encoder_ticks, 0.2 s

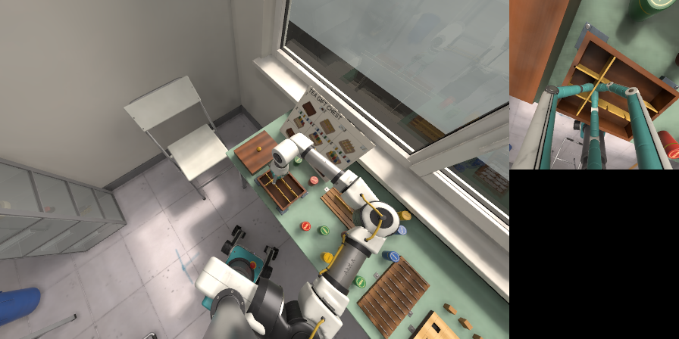R joints 115 15 -101 86 -79 83 2, 563 67 32, -3 -1 -100, -39 -92 2, 0, tips 0 -7 198, 4 4 199, -4 4 199. Torso joints 160. Base. Camera 261 23 905, 31 18 -93, 49 -87 0
3361,2219,897,3027,1155,2996,2072,0,0,-7,198,4,4,199,-4,4,199,160,0,0,2048

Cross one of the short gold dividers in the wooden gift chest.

3361,2219,896,3026,1154,2995,2071,1,0,-8,198,4,3,199,-5,3,199,160,0,0,2048
